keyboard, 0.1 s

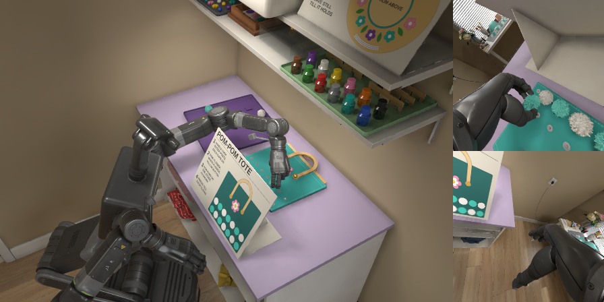R -156 1016 619, 0 100 0, 100 0 -6, 96, tips 15 -12 123, 21 106 124, 4 106 125, -13 107 122, -28 104 102. L 163 1169 1073, 0 100 1, -4 -1 100, 28, tips 15 -26 124, 24 -69 125, 6 -69 125, -10 -43 56, -22 -42 51. Base. Camera 2060, -2 68 73, 100 3 0

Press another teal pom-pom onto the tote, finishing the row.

R> s1 L> a1 s15 e2 x15
